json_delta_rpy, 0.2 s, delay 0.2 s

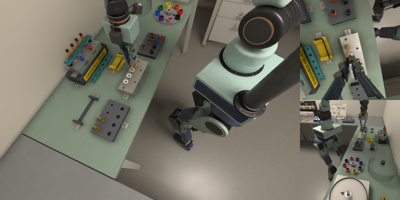R 342 264 969, 1 0 -100, -91 -41 0, 9. Camera -26 465 1430, 35 -27 -90, -68 -73 -5

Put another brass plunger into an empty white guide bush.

{"arm": {"position": {"x": 0.0, "y": 0.2, "z": -4.8}, "grip": 0.00}}
